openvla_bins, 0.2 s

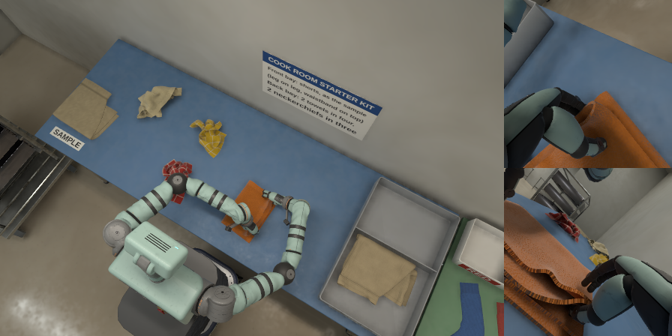R 76 146 1729, -34 11 93, -75 -63 -20, 32, tips 13 17 104, 18 62 105, 4 62 105. L -19 283 1679, -24 17 95, -82 -57 -11, 32, tips 13 -17 104, 17 -61 105, 3 -61 105. Base. Camera 1707, -2 -34 -94

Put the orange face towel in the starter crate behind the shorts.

130 129 127 128 128 128 101 128 128 128 128 128 128 128 128 128 130 130 128 128 128 128 100 128 128 128 128 128 128 128 128 128 128 128 128
